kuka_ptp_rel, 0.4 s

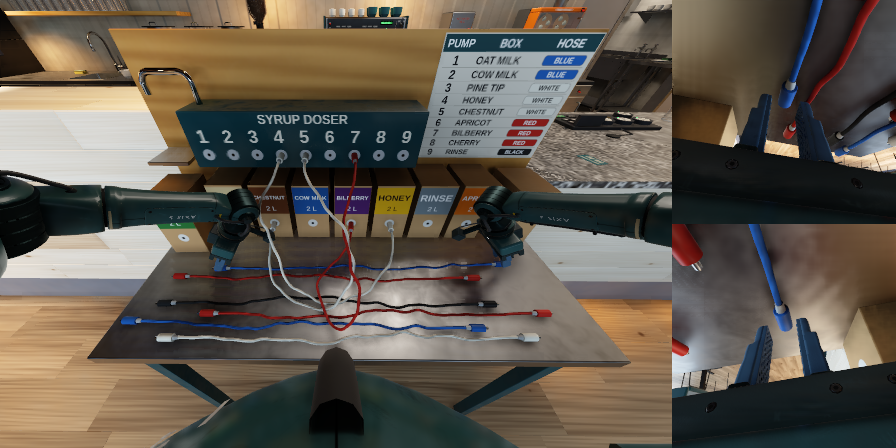R joints 95 50 -122 82 -109 79 -54, 508 -446 836, 1 -50 -86, 100 4 -1, 26. L joints 92 37 -116 89 -107 90 -34, 495 304 836, 0 50 -87, -100 0 0, 26. Torso joints 368. Base. Head 0 41. Camera 114 0 1303, 75 0 -66, 0 -100 0

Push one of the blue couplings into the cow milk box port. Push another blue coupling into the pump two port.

R: PTP_REL {A1 -2.89, A2 -1.77, A3 -0.18, A4 -2.58, A5 -0.53, A6 -1.73, A7 1.27}
L: PTP_REL {A1 -2.22, A2 -0.80, A3 -0.47, A4 -1.51, A5 -1.21, A6 -1.82, A7 1.20}
